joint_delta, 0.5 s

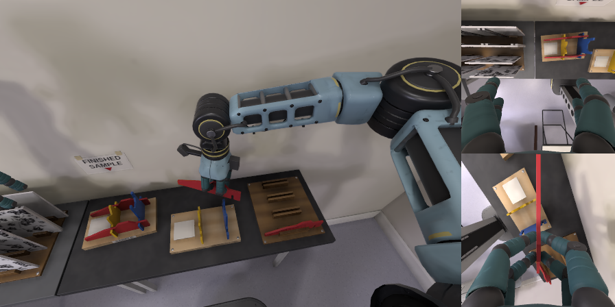R joints 103 23 -104 106 -80 79 -74, 409 -28 198, -1 0 -100, 90 -44 -1, 0, tips 19 -7 130, 19 8 130, -19 8 130, -19 -7 130. L joints 149 88 -129 110 -81 108 -67, 381 424 316, 0 0 -100, 0 -100 0, 112, tips 19 66 131, 19 -66 131, -19 -66 131, -19 66 131. Torso joints 721. Base. Head -10 48. Camera 131 -12 632, 66 -12 -74, -17 -99 0

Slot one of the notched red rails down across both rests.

R469435480435478471272500t500525485i500462470m500462470r500536471 L501499501499502501500500 T499 B500500500
